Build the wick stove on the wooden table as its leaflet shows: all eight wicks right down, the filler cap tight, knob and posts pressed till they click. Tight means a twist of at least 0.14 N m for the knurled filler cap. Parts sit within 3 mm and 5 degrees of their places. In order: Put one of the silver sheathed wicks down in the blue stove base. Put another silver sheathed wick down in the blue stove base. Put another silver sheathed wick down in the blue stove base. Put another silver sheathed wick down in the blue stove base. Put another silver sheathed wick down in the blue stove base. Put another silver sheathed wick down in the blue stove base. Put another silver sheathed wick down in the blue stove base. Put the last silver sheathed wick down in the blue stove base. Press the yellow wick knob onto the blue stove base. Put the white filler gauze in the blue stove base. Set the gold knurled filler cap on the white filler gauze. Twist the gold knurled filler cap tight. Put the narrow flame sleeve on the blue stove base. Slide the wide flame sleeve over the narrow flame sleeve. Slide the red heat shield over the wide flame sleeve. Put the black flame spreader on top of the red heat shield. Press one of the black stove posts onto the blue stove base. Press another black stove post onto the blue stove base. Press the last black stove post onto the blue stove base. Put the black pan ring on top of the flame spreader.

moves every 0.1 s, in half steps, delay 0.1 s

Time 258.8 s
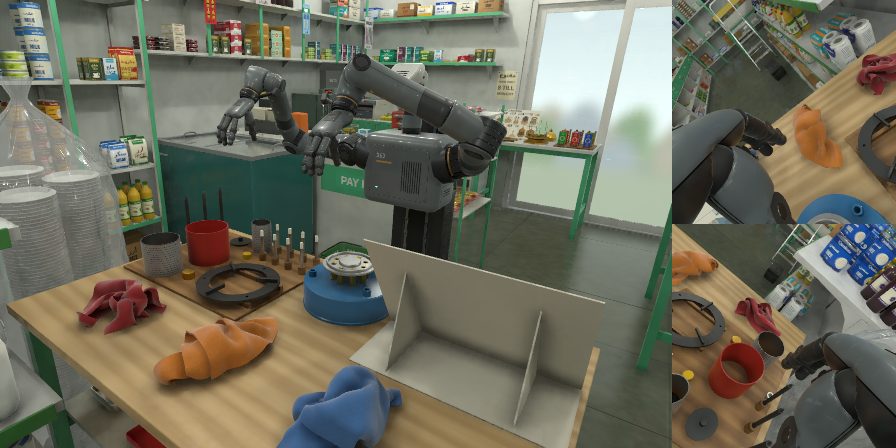C519 R423553613500600501443501418096t517487622i529606624m506607625r482607621e461566694 L494554512500600500557500582096t517513622i529394623m506393625r482393621e592534515

hold
R500496500 L500496500
R500484500e500484500 L500484500e500484500
R500470500e500470500 L500470500e500468500
R503456501e500458500 L503456501e500458500
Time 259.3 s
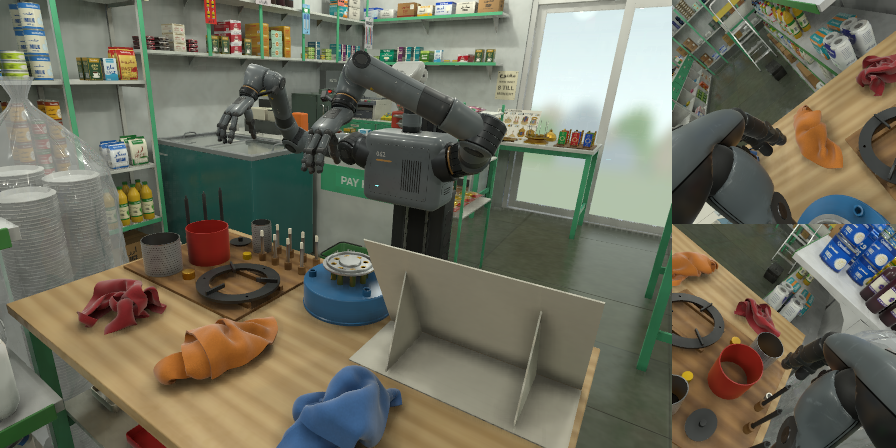C519 R422550613500600501443501418096t517487622i529606624m506607625r482607621e461564694 L494551512500600500557500582096t517513622i529394623m506393625r482393621e591533515

R503448501e499452498 L503448501e498456501
R500448500e499452498 L500448500e498454501
R500456500e499456498 L500456500e500456500
R500458500e500458500 L500458500e500456500
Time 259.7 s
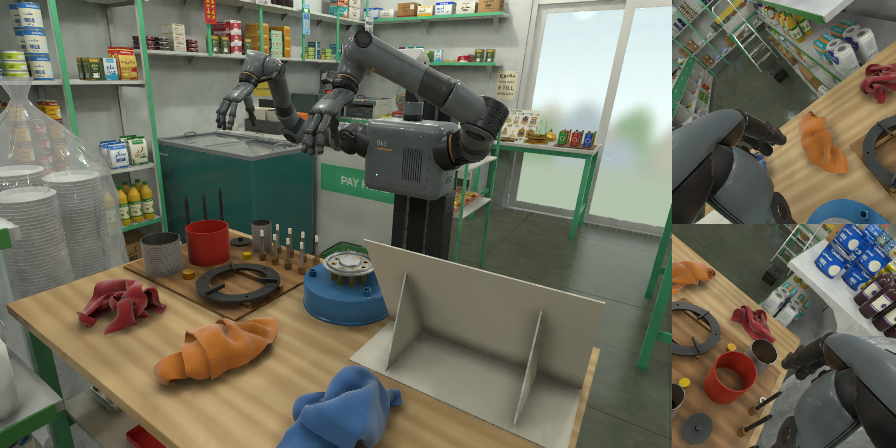C519 R423539613500600501443501418096t517487622i529606624m506607625r482607621e460554694 L494540512500600500557500582096t517513622i529394623m506393625r482393621e591523515

R500456500e500456500 L500458500e500456500
R500456500e500456500 L500456500e500456500
R502456499e500456500 L502456499e500456500
R502460499e501458502 L500458500e502458499
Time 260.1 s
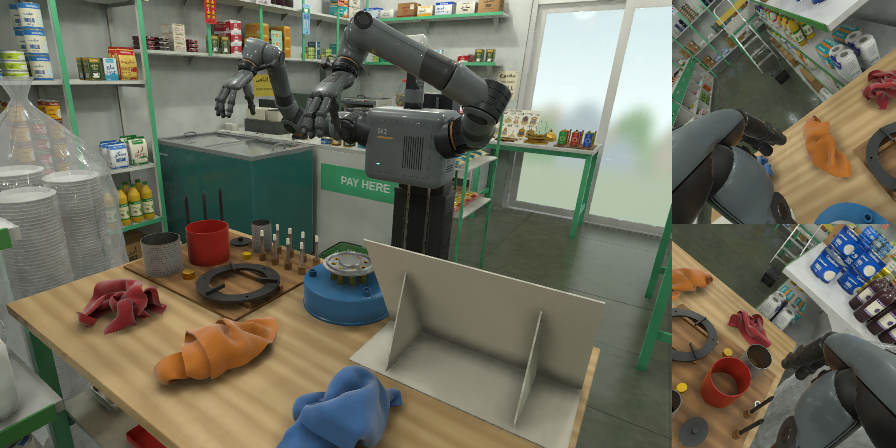C519 R423530613500600501443501418096t517487622i529606624m506607625r482607621e460545694 L494530512500600500557500582096t517513622i529394623m506393625r482393621e591513515

R500468500e502464504 L500468500e504462498
R500482500e502480504 L500484500e504476498
Le502492499
hold
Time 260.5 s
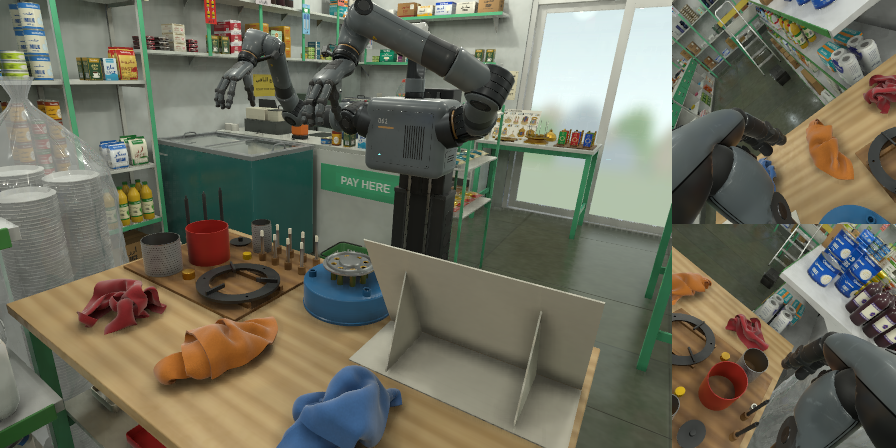C519 R423524613500600501443501418096t517487622i529606624m506607625r482607621e461537694 L494525512500600500557500582096t517513622i529394623m506393625r482393621e592506515

hold
hold
hold
hold
R498500496
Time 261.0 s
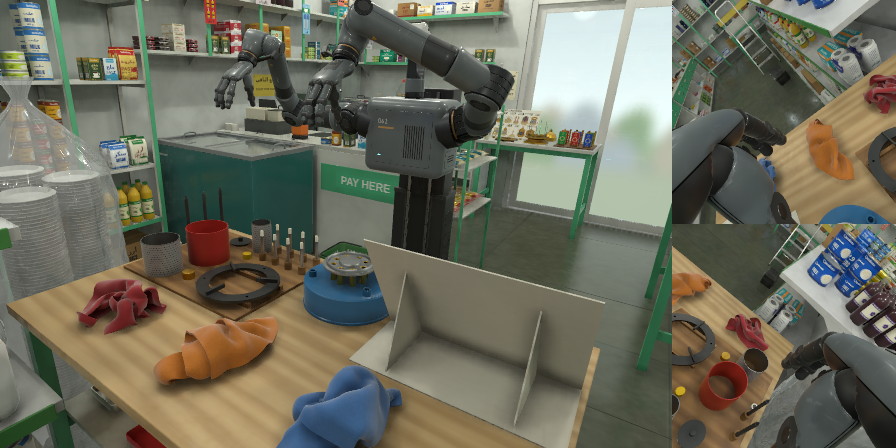C519 R423524613500600501443501418096t517487622i529606624m506607625r482607621e461537694 L494525512500600500557500582096t517513622i529394623m506393625r482393621e592506515

R498502490499496503500
R498504481498494505500
R497506475499494507500
R496506469498490510500e491504491
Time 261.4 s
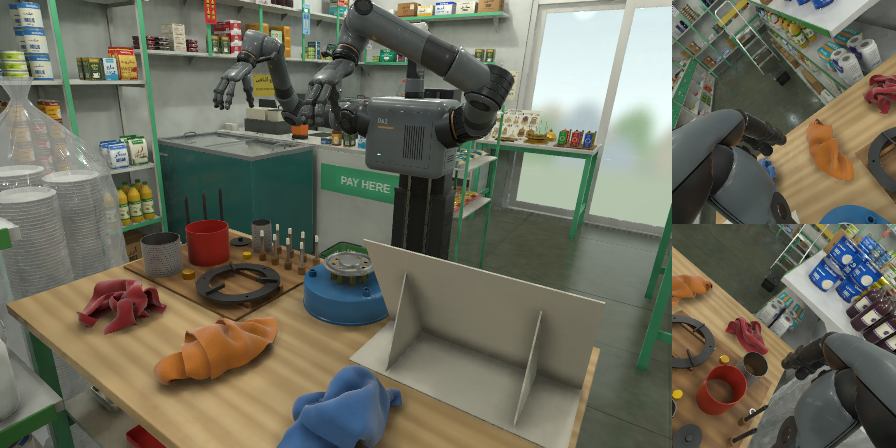C519 R422525610498600500446499416096t517487622i529606623m506607625r482607621e460537694 L494525512500600500557500582096t517513622i529394623m506393625r482393621e592506515

R496508460497488512500e490506487
R496510453496486515500e490502489
R498512448494484516500e490502489
R499512441495480518500e490500487
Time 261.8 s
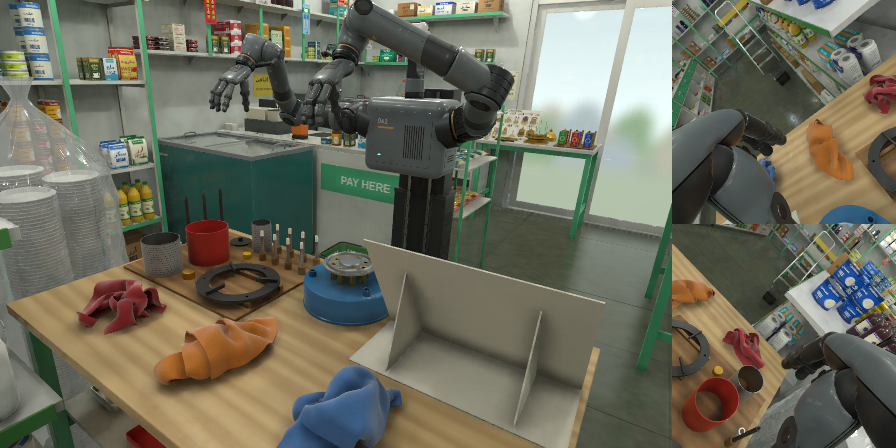C519 R421527600488599497455492411096t517487622i529606623m506607625r482607621e459537692 L494525512500600500557500582096t517513622i529394623m506393625r482393621e592506515

R502512435494478520500e489500485
R504514429493476523500e489500485
R510516427494474525500e489500485
R514516422493472528500e488500484
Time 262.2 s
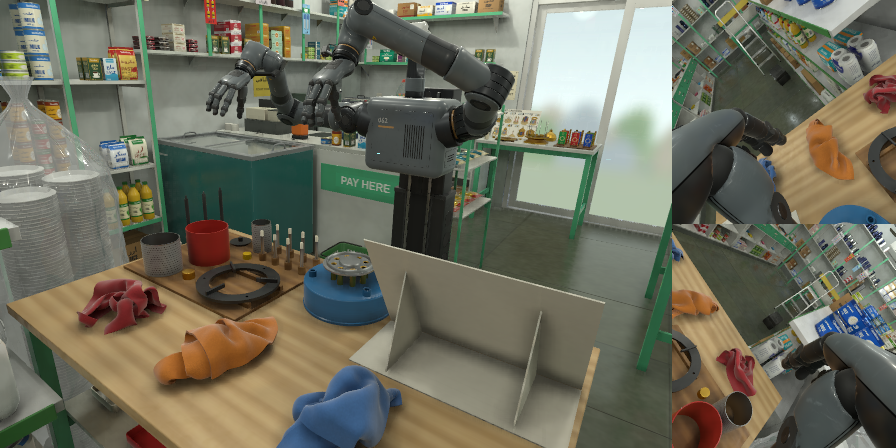C519 R421530585474596491473483405096t517487622i529606623m506607625r482607621e456536688 L494525512500600500557500582096t517513622i529394623m506393625r482393621e592505515

R520518420492468530500e490496483
R526520419491464533500e490498485
R535520419491462533500e490496483
R544520420489460534500e490496483
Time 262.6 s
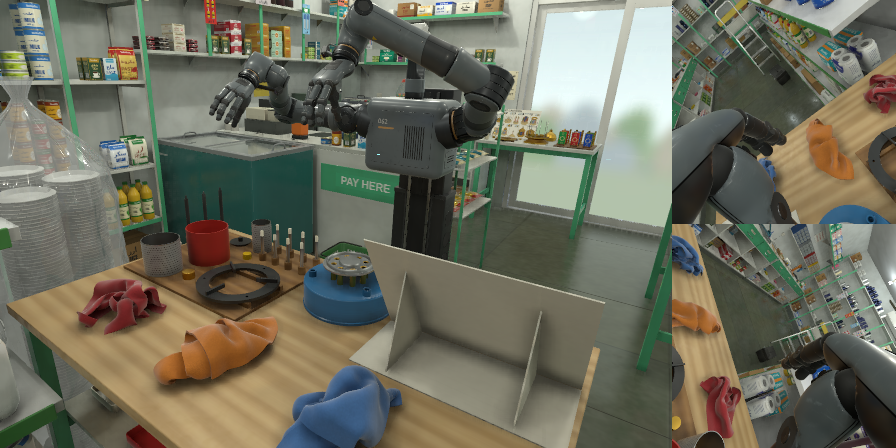C519 R425534567456587477502475403096t517487622i529606623m506607625r482607621e454534684 L494525512500600500557500582096t517513622i529394623m506393625r482393621e592506515

R552522422488458535500e491496480
R560524425488456535500e490498478
R569526430486454535500e491498480
R578526436486452535500e491490482
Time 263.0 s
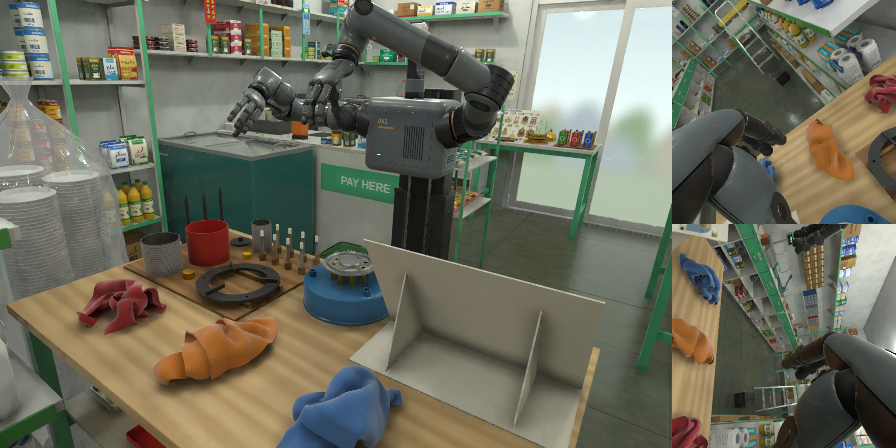C519 R436539550446571455539474412096t517487622i529606623m506607625r482607621e452532680 L494525512500600500557500582096t517513622i529394623m506393625r482393621e592506515

R586528448484448536500e494490487
R589524458481444544500e497484488
R579512471475438569500e502472499
R565496487467436599500e508464507
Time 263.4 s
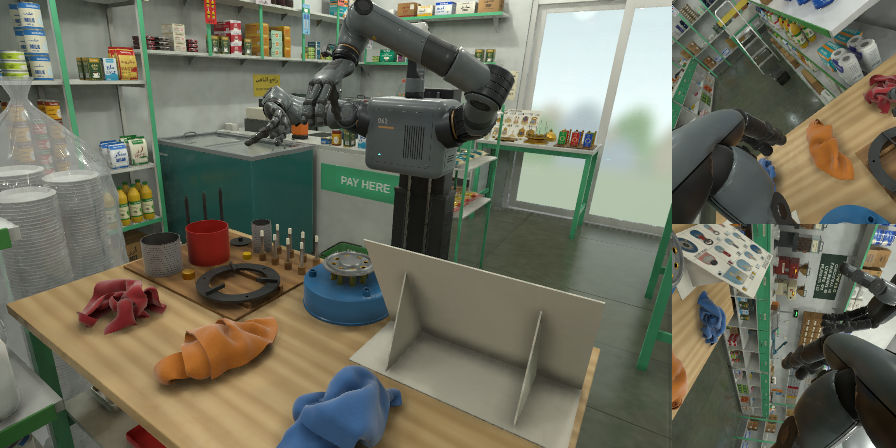C519 R454543538450546427577484438096t517487622i529606623m506607625r482607621e450530676 L494525512500600500557500582096t517513622i529394623m506393625r482393621e592506515

R560492505463434617500e513462514
R562494519464434621500e516460515
R565496525467438617500e514462511
R565498525470446609500e512468506
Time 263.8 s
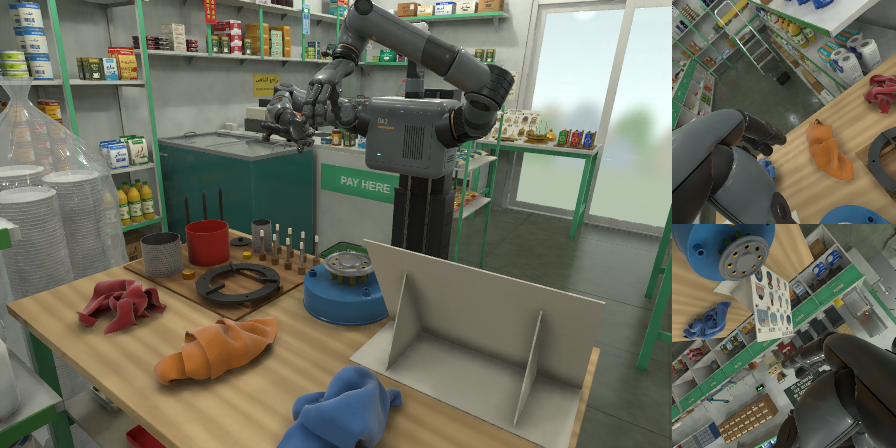C519 R468539539480489403584549477096t517487622i529606623m506607625r482607621e453522679 L494525512500600500557500582096t517513622i529394623m506393625r482393621e592506515

R559500523474452603500
R549502519475458598500
R539506517477462593500
R531512519480466589500
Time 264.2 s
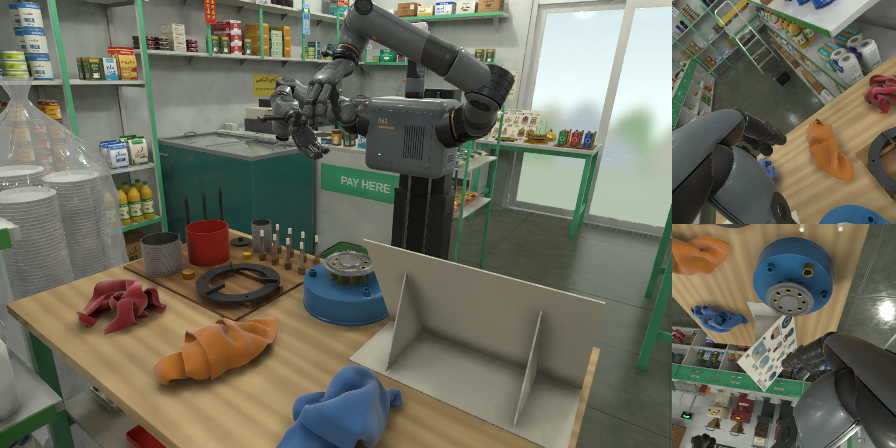C519 R482539544531474409532593484096t517487622i529606623m506607625r482607621e454517679 L494525512500600500557500582096t517513622i529394623m506393625r482393621e592506515

R523520520482466588500
R514528520485468585500
R503532521488468583500
R494536520490470582500
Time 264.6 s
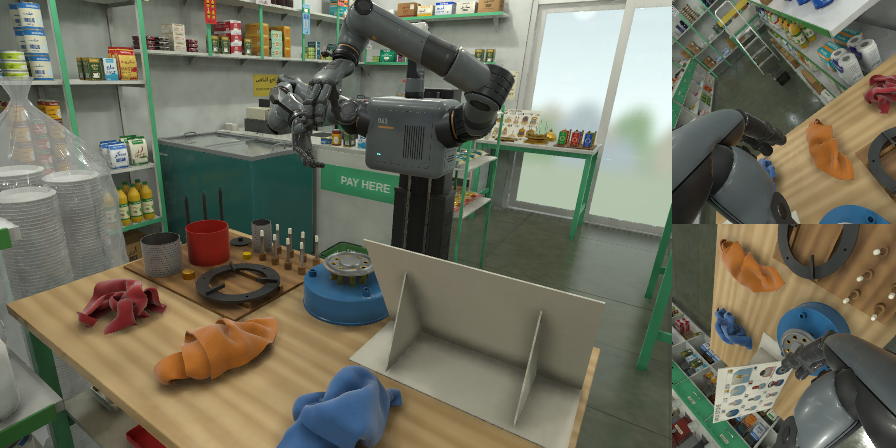C519 R488545549564495423473592472096t517487622i529606623m506607625r482607621e455514680 L494525512500600500557500582096t517513622i529394623m506393625r482393621e592506515

R488538521493470579500
R482538524497468577500
R480536527503466576500e505492506
R478536533510464577500e504496505
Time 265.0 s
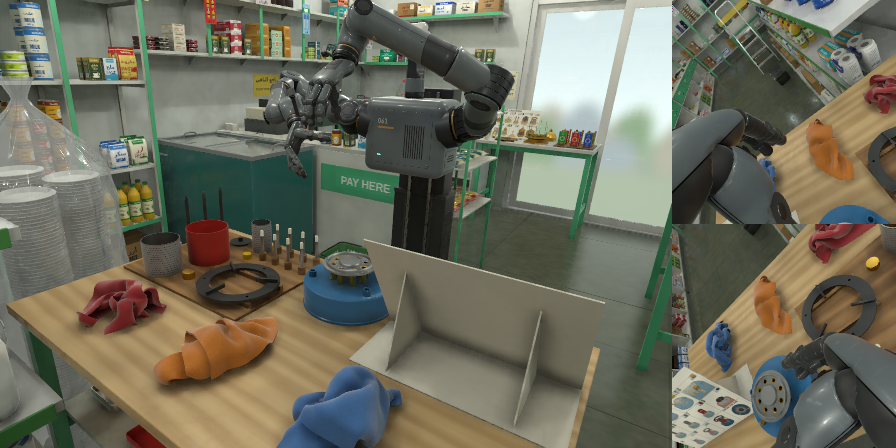C519 R485555554572534440435562457096t517487622i529606623m506607625r482607621e457511681 L494525512500600500557500582096t517513622i529394623m506393625r482393621e592506515

R470534541517460583500e505494506
R464530546523464576500e504494505
R461520545526470565500
R458510542526474559500
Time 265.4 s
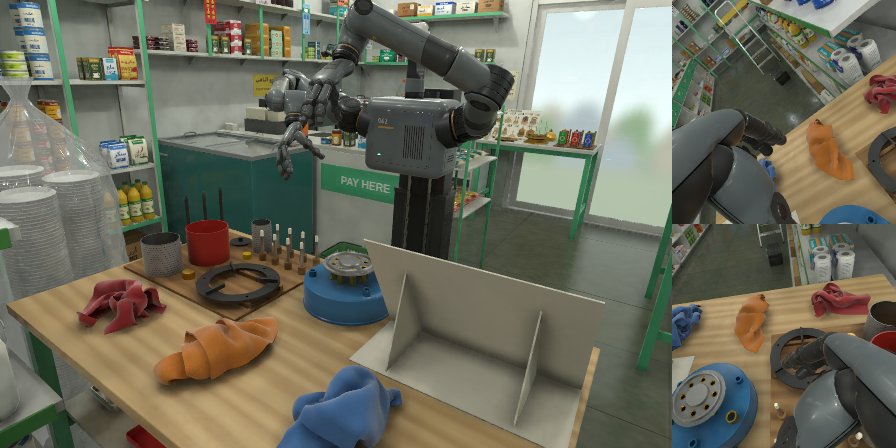C519 R477563564553578465423527443096t517487622i529606623m506607625r482607621e459509683 L494525512500600500557500582096t517513622i529394623m506393625r482393621e592506515

R456504538525480552500
R456498534524484546500
R459494530521488539500
R464490526518492533500
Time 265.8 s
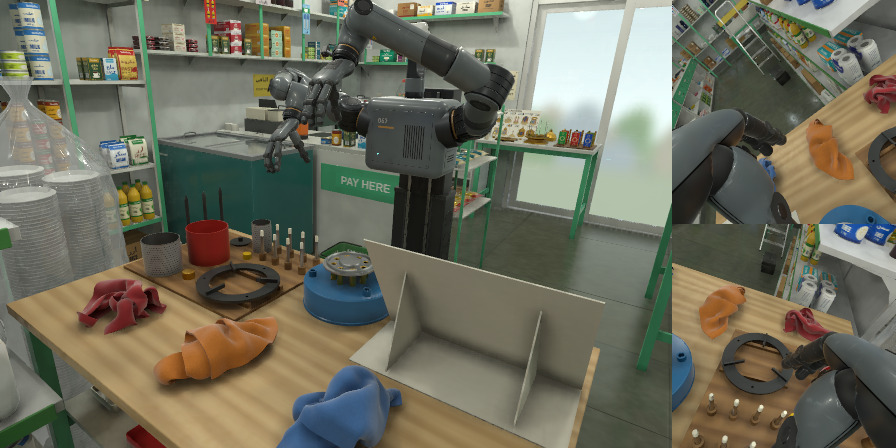C519 R466564573523597487425509435096t517487622i529606623m506607625r482607621e460508683 L494525512500600500557500582096t517513622i529394623m506393625r482393621e592505515

R469490523515494528500
R475490518513496523500
R482492513508496516500
R488494508505498511500
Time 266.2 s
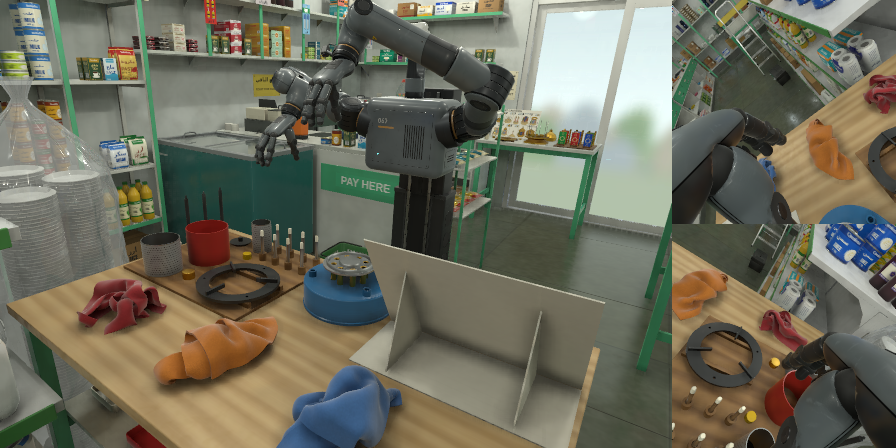C519 R459562578503600498427501432096t517487622i529606623m506607625r482607621e461508684 L494525512500600500557500582096t517513622i529394623m506393625r482393621e592505515

R493496503
hold
R500500500
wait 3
Rr500495501
Rr502473499
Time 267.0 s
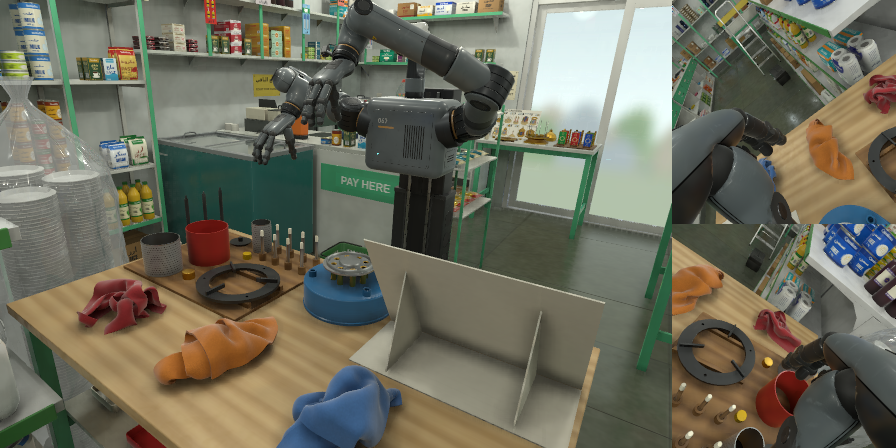C519 R457561579500600500427500432096t517487622i529606623m506607625r482607621e461507684 L494525512500600500557500582096t517513622i529394623m506393625r482393621e592505515

Rr505441478
Rr504441453
Rr502465448
Rr500491467
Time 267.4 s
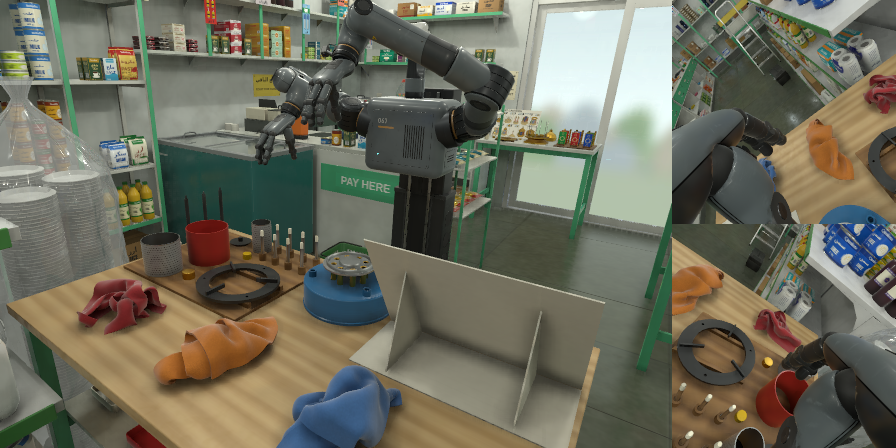C519 R457561579500600500427500432096t517487622i529606623m506607625r487549600e461507684 L494525512500600500557500582096t517513622i529394623m506393625r482393621e592505515

Rr500499491
Rr500500497
R502502499t500504501i500496501m500496500 L506500499
R504506498t500510502i499491501m500490500 L519500493500496500500
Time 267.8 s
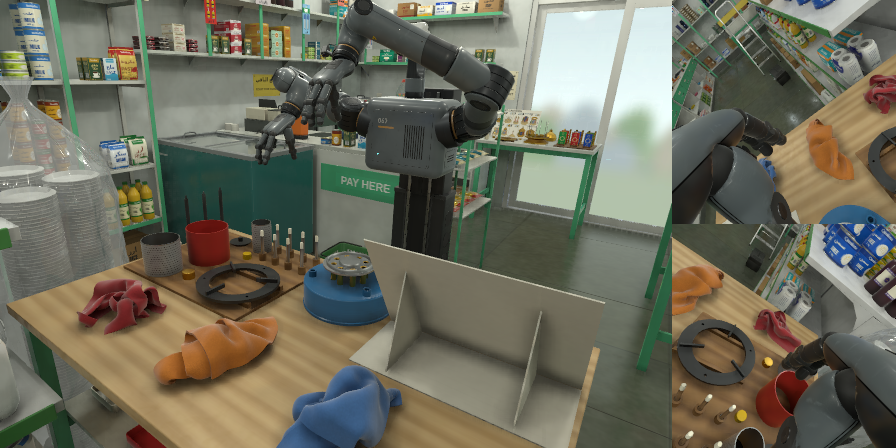C519 R457561579500600500427500432096t517487622i529606623m506607625r487540569e461507684 L494525512500600500557500582096t517513622i529394623m506393625r482393621e592505515

R507510497t500511501i499489501m500488500 L534500488500494500500
R510512493t500512501i499488500m500488500 L546500485500494500500
R512514492t500512500i499488500m500488500 L553500481500492500500
R514518491t500512500i499489500m500488500 L559500479500490500500
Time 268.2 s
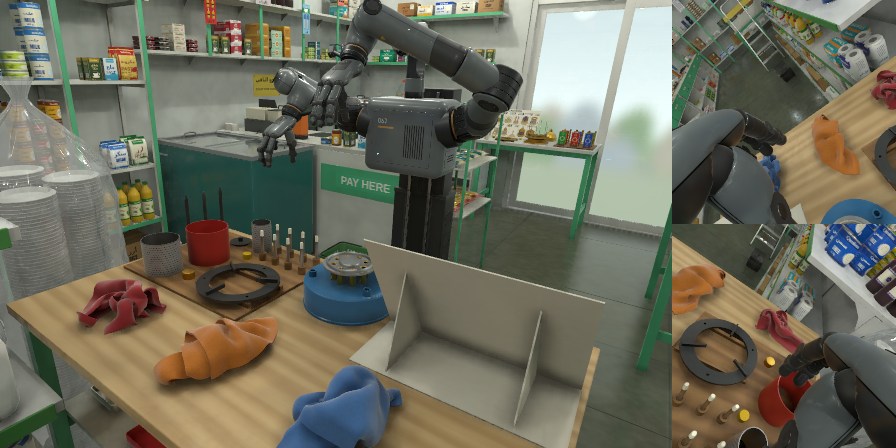C519 R459563578500600500427500432079t517499624i528594625m506595625r487540567e460508683 L501525510500600500554500584096t517513622i529394623m506393625r482393621e598506514

R515520489t500511500i499488500m500488500 L562502477500488500500
R516524488t500511500i499488500m500488500 L566502475500488500500
R518526487t500510500i499488500m500488500 L572504475502488499500
R520528486t500509500i499489500m500488500 L577506475501488497500
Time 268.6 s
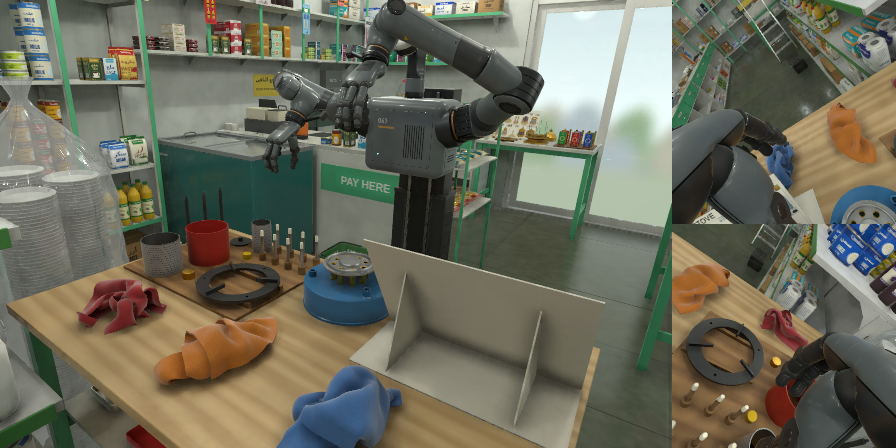C519 R462568576500600500427500432050t517513624i526578625m506580625r487540567e456510679 L514525505499600500547501588096t517513622i529394623m506393625r482393621e610507514

R521530483t500509500i499494500m500495500 L580506473499486498500
R523534483t500508500i500496500m500495500 L582506472500486500500
R524536484t500506499i500495499m500496499r500500499 L584510471502486499500
R524534484t499500500i500499500m500499500r500499500 L584512471501486497500
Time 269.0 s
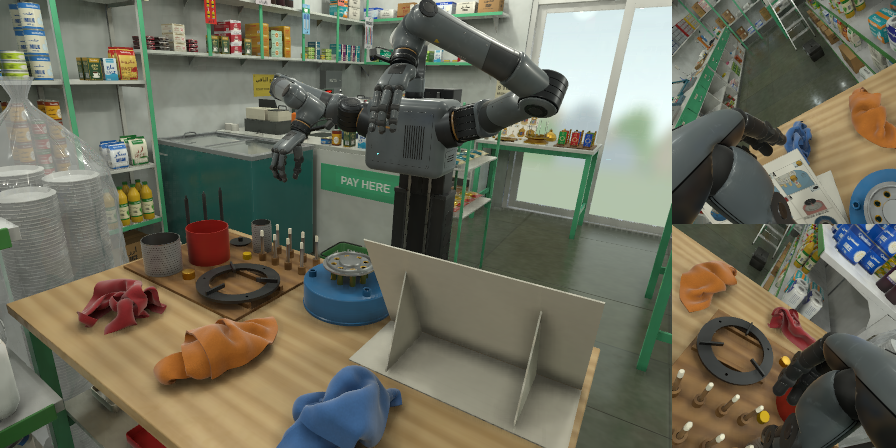C519 R466575572500600500427500432029t517524624i525568625m506570625r487540567e451514672 L532527499500600500538500593096t517513622i529394623m506393625r482393621e626508516

R525532482t500504499i500498499m500498499r500499500 L586512472500486500500
R523534483t501513497i500494499m500494498r500500498 L588514472500484500500
R523534483t500501500i500501500m500500501r500501500 L589516473501484497500
R524534484m500502501 L589518473499484498500
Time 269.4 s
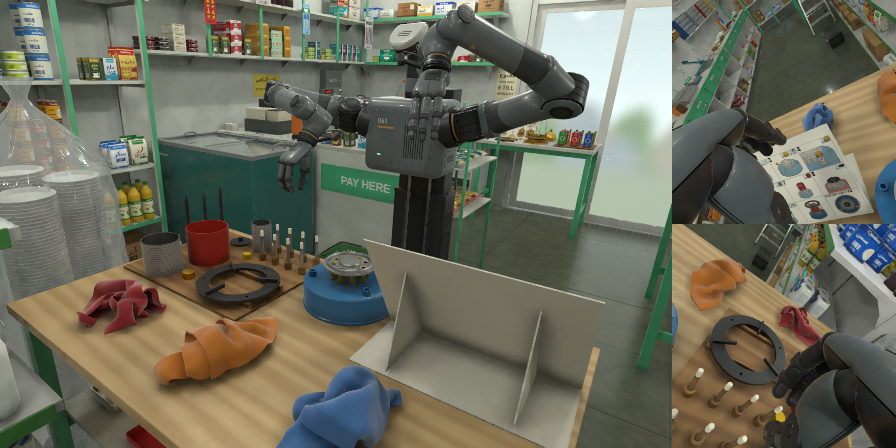C519 R471583569500600500427500432019t517530623i525565624m506565624r487540566e446519663 L551530493500600500527500596096t517513622i529394623m506393625r482393621e643510524

R523534483 L589522473500484500500
R523534483m500501500 L589524473500484500500
R525534484 L587526474500486500500
R524534484 L586528477500486500500
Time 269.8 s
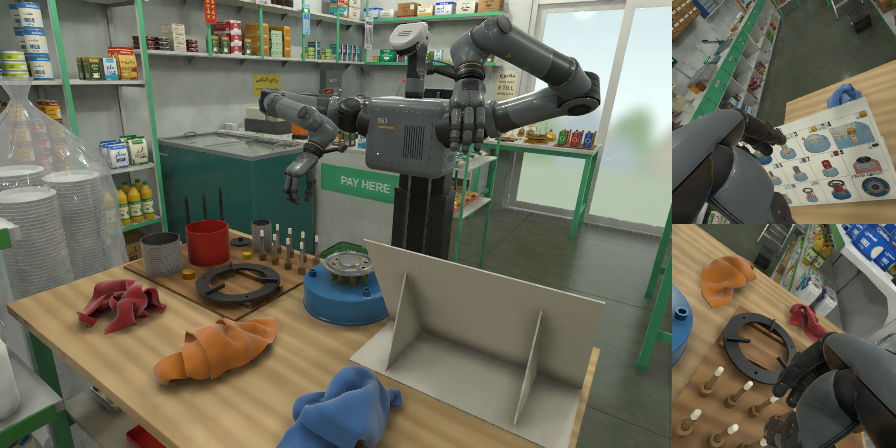C519 R476590565500600500427500432023t517527623i525567624m506567625r487541566e444526654 L571535487500600500515500599096t517513622i529394623m506393625r482393621e658508538

R523534483 L585530478502484499500
R523534483 L583532479502484499500
R521534483 L579532480500486500500e523494558
R519530484 L576534482500486500500
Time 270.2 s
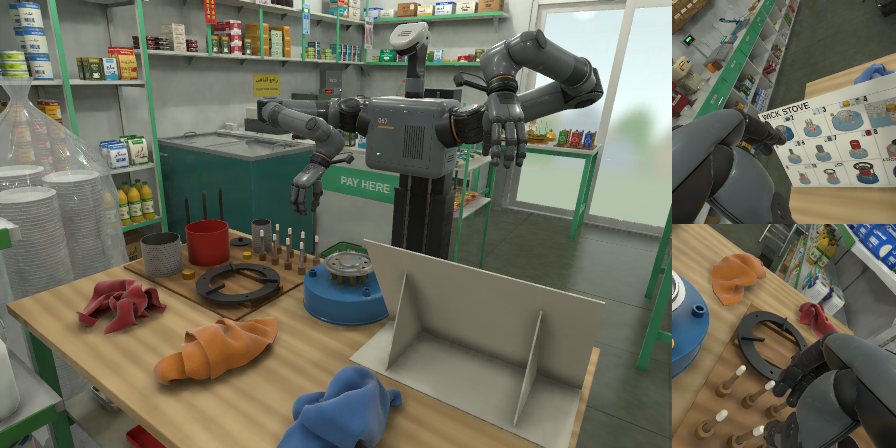C519 R482598561500600500427500432023t517527623i525567624m506567625r487541566e442533645 L590541482500600500504500600096t517513622i529394623m506393625r482393621e666505554

R520528486 L572536484500486500500
R518526487 L568538485499488498500
R515522489 L565536487499488498500
R514520491 L558534488500488500500
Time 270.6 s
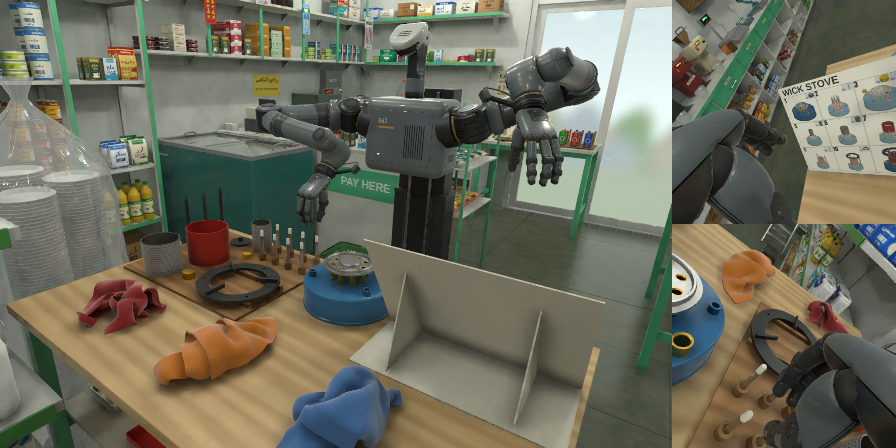C519 R486604558500600500427500431023t517527623i525567624m506567625r487541566e443538638 L606549478500600500494500600096t517513622i529394623m506393625r482393621e669504565

R512518492 L553534490500490500500
R510514493 L547534491500490500500
R508510494 L543532493500490500500
R506508495 L535526495499492498500
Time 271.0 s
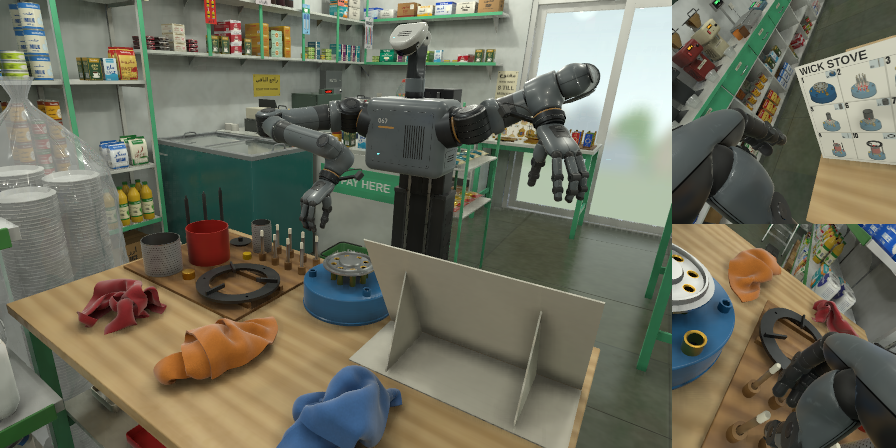C519 R488608556500600500427500431023t517527623i525567624m506567625r487541566e444542634 L618557476500600501486499599096t517513622i529394623m506393625r482393621e670502571

R504506498 L525518497e503504507
R502504499 L511510499500498500500
hold
L500500500
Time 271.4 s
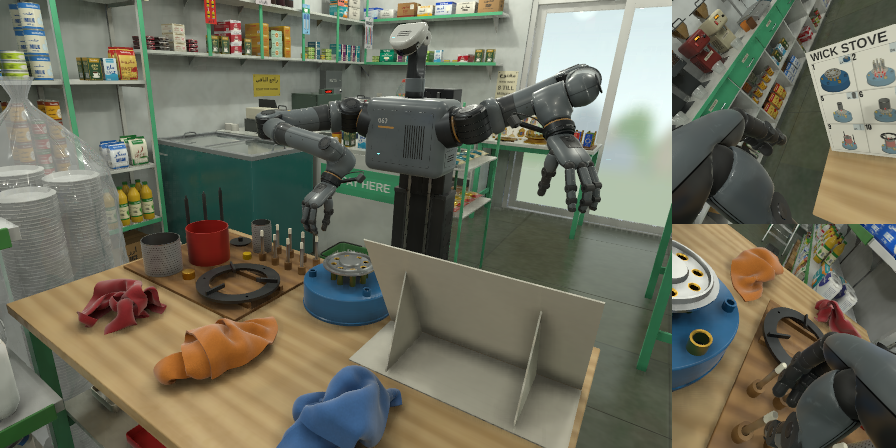C519 R489610555500600500427500432023t517527623i525567624m506567625r487541566e444543632 L623561475500600500482500598096t517513622i529394623m506393625r482393621e670503572

hold
R496504502t500504500i500496500m500496500
R490514502500502500500t500505500m500495500
R488524503500504500500i500496500m500495500
R492530502t500504500i500496500m500495500
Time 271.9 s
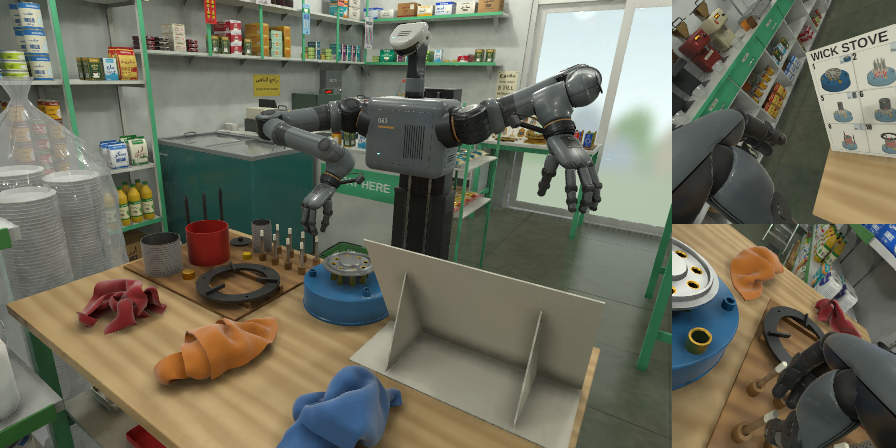C519 R488611555500600500427500432018t517530623i525564624m506564625r487541566e444543633 L623561475500600500482500598096t517513622i529394623m506393625r482393621e670503572

R498528501t500504500i500496500m500495500
R500518500t500504500i500496500m500495500
R501510502t500504500i500495500m500495500
Rt500504500i500495500m500495500
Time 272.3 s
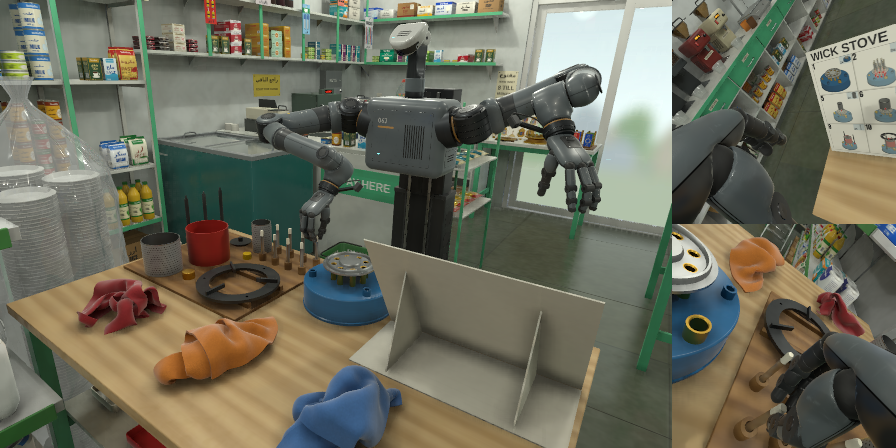C519 R487617556500600500426500433008t517535623i525560625m506558625r487541566e444546633 L623561475500600500482500598096t517513622i529394623m506393625r482393621e670503572

R500500500t500504500i500495500m500495500
Rt500500499i500498500m500498500
Rt501504499i500498499m500499499
R500494500t501509497i500497498m500497498r500500497
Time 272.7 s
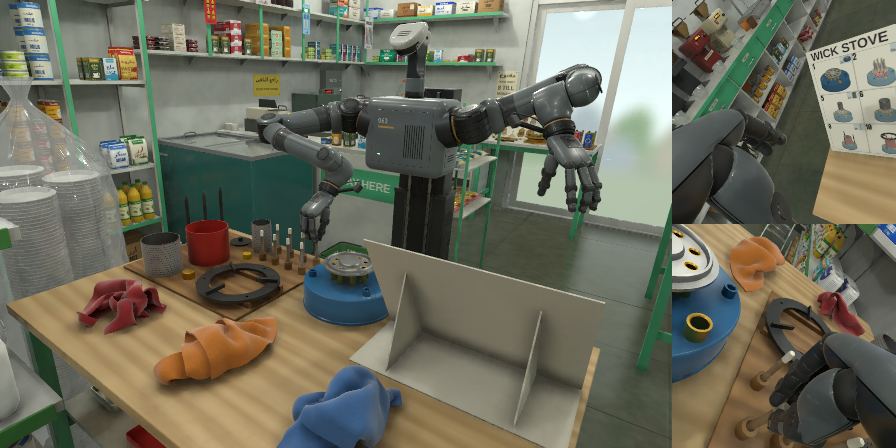C519 R487617556500600500426500433002t517536624i524556625m506554625r487541566e444546633 L623561475500600500482500598096t517513622i529394623m506393625r482393621e670503572

R500478500t501512496i500496498m500496497
R500458500500502500500i500495498r500500497
R501442497t501509497i500494498m500495498r500500497
R506436484500506500500r500500497
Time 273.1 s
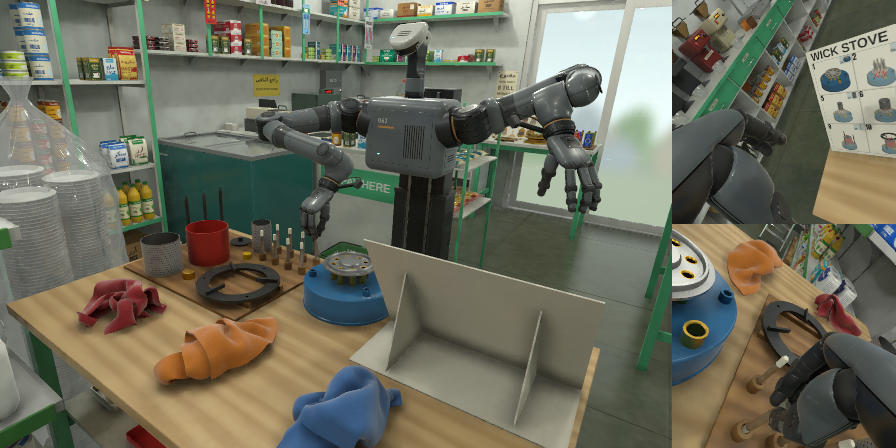C519 R487612555500600500426500433000t517539623i524556624m506553624r487541564e444544633 L623561475500600500482500598096t517513622i529394623m506393625r482393621e670503572

R512436461501516502500r500500497
R522442439501526502500r500500497
R529450420501530502500
R531458410501530502500m500496498r500501497e544478388
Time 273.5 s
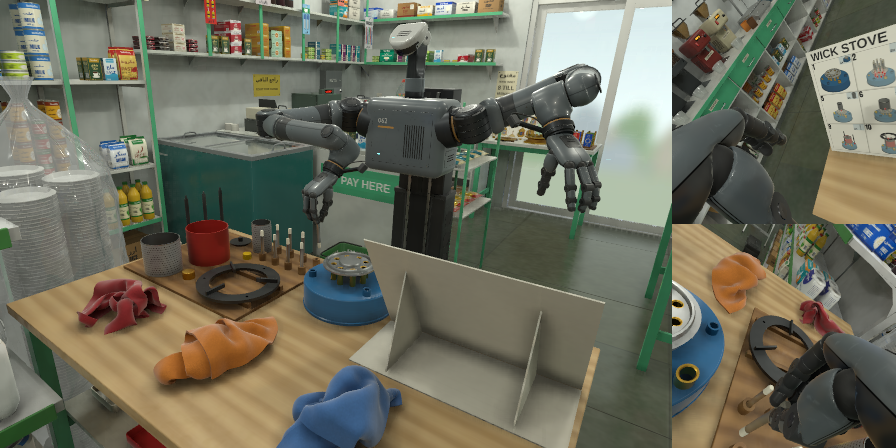C519 R490599548499600500418499442000t517539623i524556624m506553624r487541560e446541622 L623561475500600500482500598096t517513622i529394623m506393625r482393621e670503572

R533466407499530503500e555450388
R533472407497528504500e569436392
R533474407499528503500r500501499e580436402
R532476405499530503500e588450414
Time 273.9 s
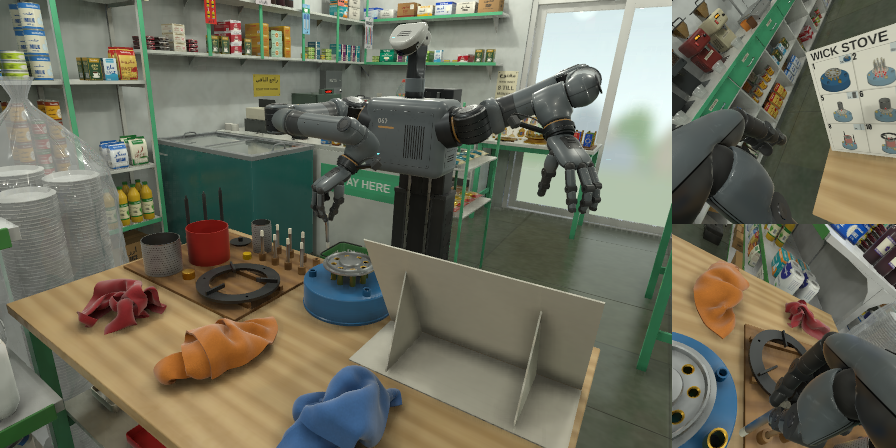C519 R497591527497600500407497462000t517539623i524556624m506553624r487542557e459532598 L623562475500600500482500598096t517513622i529394623m506393625r482393621e670503572

R530480404497530504500e596470422
R528484409497528504500e595490435
R525490422498524501500
R520500440498520501500
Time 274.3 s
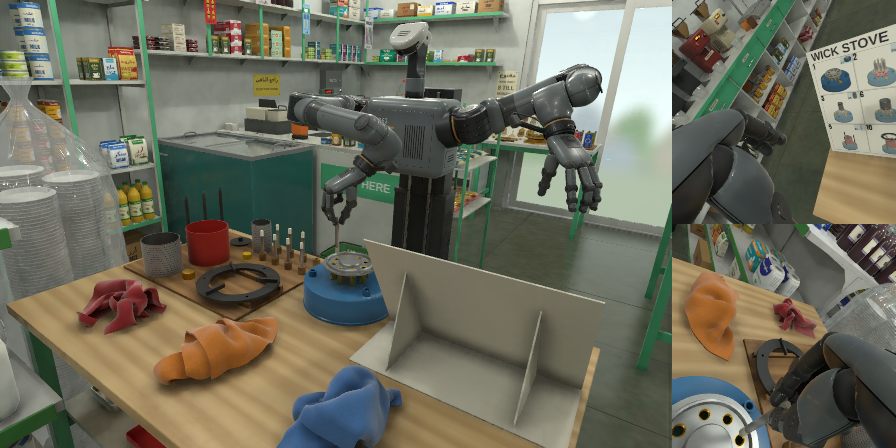C519 R504586506495600501401495485000t517539623i524556624m506553624r486542557e480525580 L623561475500600500482500598096t517513622i529394623m506393625r482393621e670503572

R512510459498514501500
R505514478498508501500
R500510491
hold
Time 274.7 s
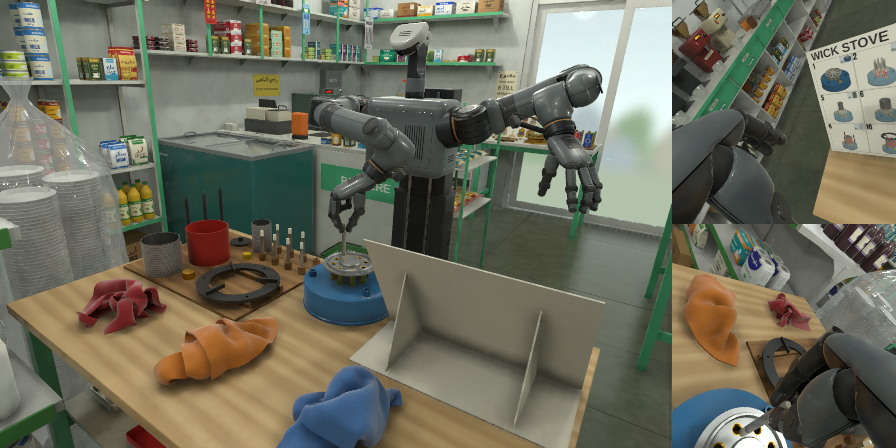C519 R507587496494600501400494496000t517539623i524556624m506553624r486542557e494528574 L623561475500600500482500598096t517513622i529394623m506393625r482393621e670503572

hold
R500500500498500501500
hold
hold
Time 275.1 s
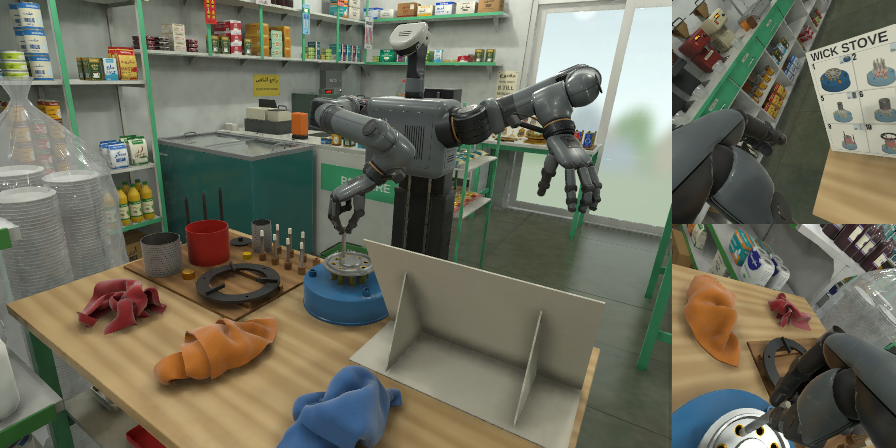C519 R507588496494600500400494497000t517539623i524556624m506553624r486542557e494528574 L623561475500600500482500598096t517513622i529394623m506393625r482393621e670503572

R498500501
R496504500
R493508499
R493510499
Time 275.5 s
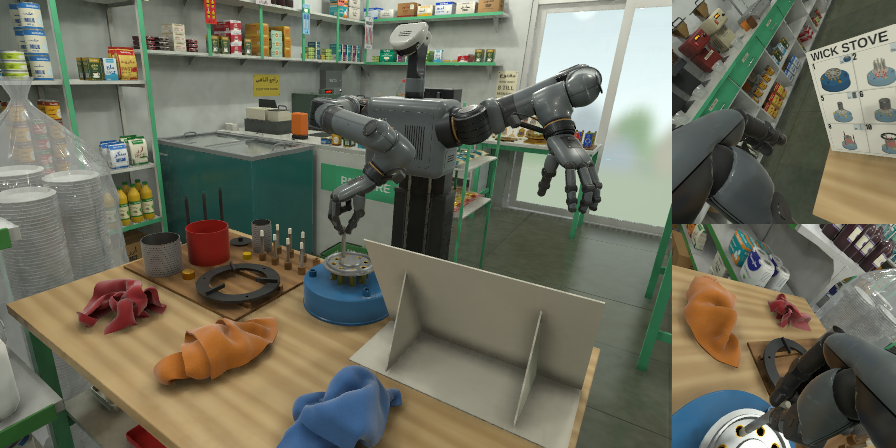C519 R507588496494600500400494497000t517539623i524556624m506553624r486542557e494528574 L623561475500600500482500598096t517513622i529394623m506393625r482393621e670503572

R495508498
R496508500
R495510504
R495510504
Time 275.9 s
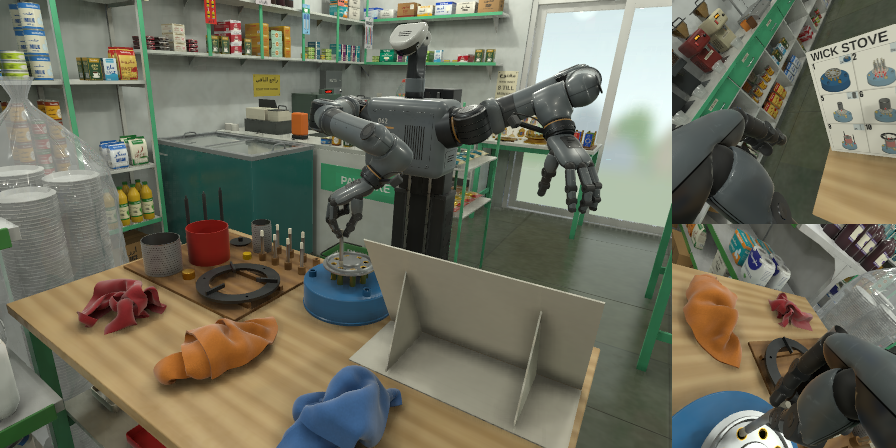C519 R506590495494600500400494496000t517539623i524556624m506553624r486542557e494529574 L623561475500600500482500598096t517513622i529394623m506393625r482393621e670503572

R497510504
R498510501
R502508499
R502504499t500508498
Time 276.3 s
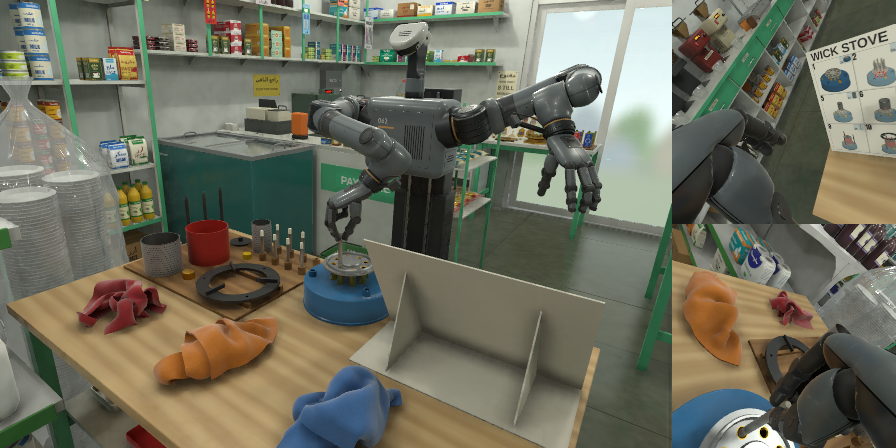C519 R505592496494600500400494497000t517539623i524556624m506553624r486542557e493530574 L623561475500600500482500598096t517513622i529394623m506393625r482393621e670503572

hold
R500500500
hold
R500504500
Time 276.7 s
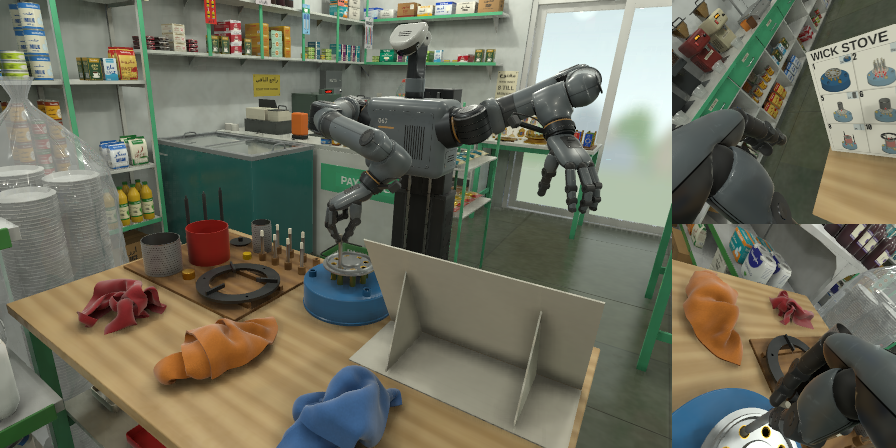C519 R505593496494600500400494497000t517539623i524556624m506553624r486542557e493530574 L623561475500600500482500598096t517513622i529394623m506393625r482393621e670503572

R502522499
R503544501
R503556501
R502558499
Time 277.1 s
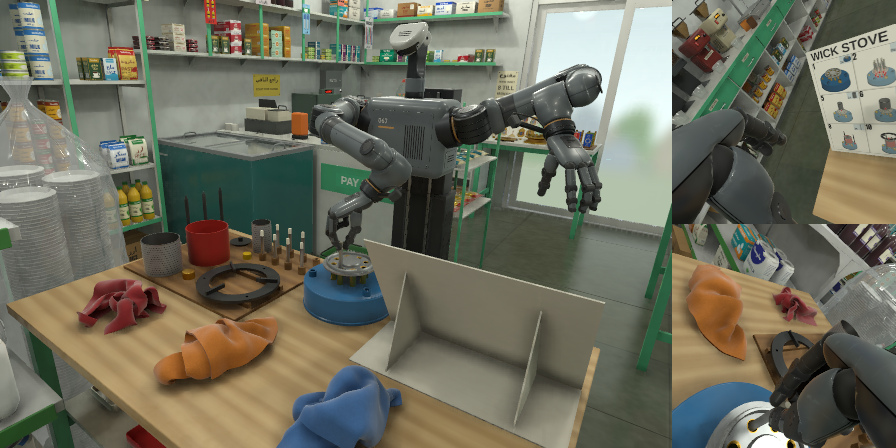C519 R505600496494600500400494496000t517539623i524556624m506553624r486542557e494533574 L623561475500600500482500598096t517513622i529394623m506393625r482393621e670503572

R502546499
R500528500
R501512502
hold
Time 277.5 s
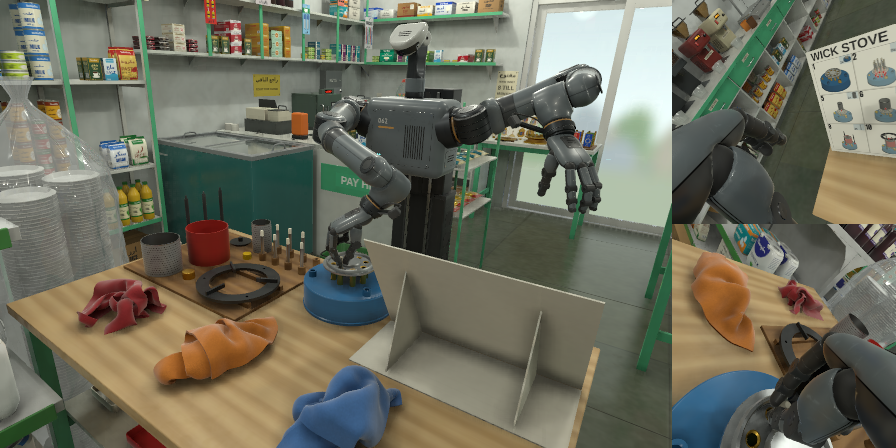C519 R506608495493600500400493496000t517539623i524556624m506553624r486542557e497538573 L623561475500600500482500598096t517513622i529394623m506393625r482393621e670503572

hold
R500500500t500508497
Rt500504499i500497499m500498499
Rt500499500i500501500m500501500
hold
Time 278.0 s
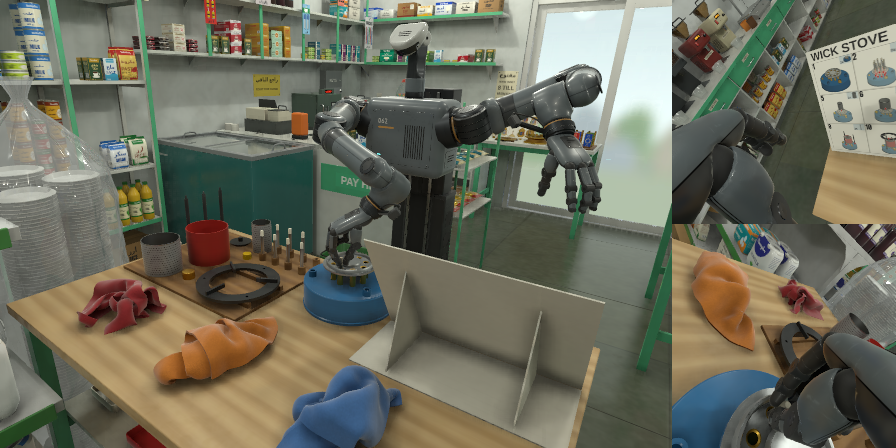C519 R506609496494600500400494496000t517539623i524556624m506553624r486542557e497538573 L623561475500600500482500598096t517513622i529394623m506393625r482393621e670503572

Rt500498500i500502500m500502500
Rt500498500i500502500m500502500
Rt500497500i500503500m500504500
Rt500491500i501509500m500512500r500499504
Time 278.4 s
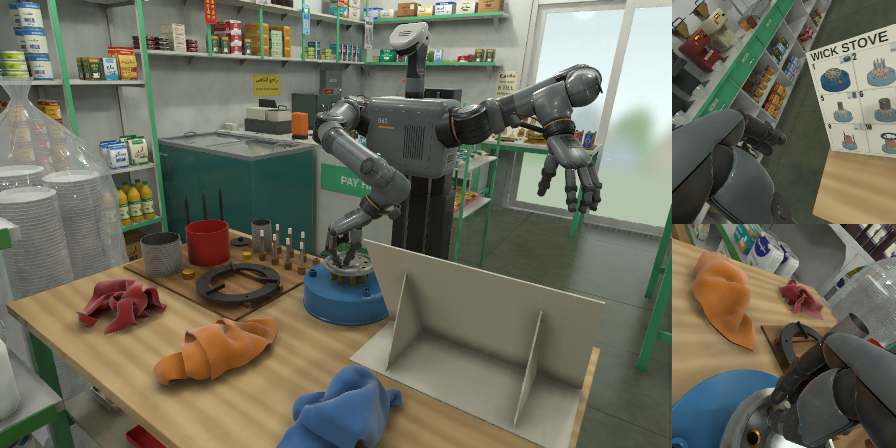C519 R506609496494600500400494496004t517537623i525559625m506555624r486542557e497538573 L623561475500600500482500598096t517513622i529394623m506393625r482393621e670503572

Rt500491500i501510500m500513500r500499505
Ri501506500m500509500r500499505
Rm500503500r500499506
Rr500499505
